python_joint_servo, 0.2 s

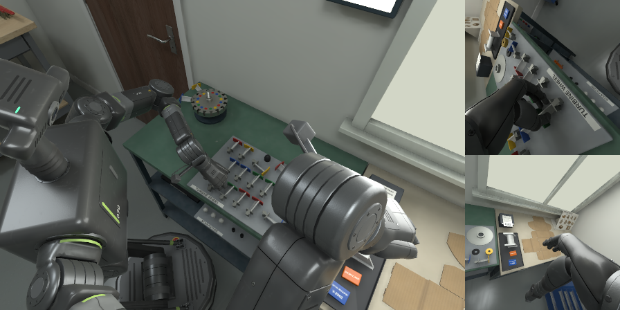R joints 120 45 -71 78 -98 102 -148, 501 -287 541, 0 0 -100, 100 0 0, 96, tips 15 -12 123, 21 106 124, 4 106 125, -13 107 122, -28 104 102. L joints 49 49 -78 130 33 -78 22, 341 157 39, 8 39 -92, -63 73 26, 15, tips 15 -32 124, 24 -62 125, 7 -62 125, -10 -40 66, -21 -39 60. Torso joints 341. Base. Camera 299 -385 943, 12 58 -80, 98 -22 -1
right.servo_j([2.099, 0.783, -1.235, 1.369, -1.714, 1.787, -2.587])
right.gripper.move(0.096)
right.move_thumb(0.015, -0.012, 0.123)
right.move_index(0.021, 0.106, 0.124)
right.move_middle(0.004, 0.106, 0.125)
right.move_ring(-0.013, 0.107, 0.122)
right.move_little(-0.028, 0.104, 0.102)
left.servo_j([0.862, 0.858, -1.357, 2.264, 0.578, -1.367, 0.379])
left.gripper.move(0.015)
left.move_thumb(0.015, -0.032, 0.124)
left.move_index(0.024, -0.062, 0.125)
left.move_middle(0.007, -0.062, 0.125)
left.move_ring(-0.010, -0.040, 0.066)
left.move_little(-0.021, -0.039, 0.060)
torso.move(0.341)
base.move(0.000, 0.000, 0.000)

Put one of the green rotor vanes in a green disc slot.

left.servo_j([0.845, 0.855, -1.366, 2.249, 0.554, -1.348, 0.379])
left.gripper.move(0.012)
left.move_thumb(0.015, -0.035, 0.124)
left.move_middle(0.007, -0.060, 0.125)
left.move_little(-0.021, -0.039, 0.059)
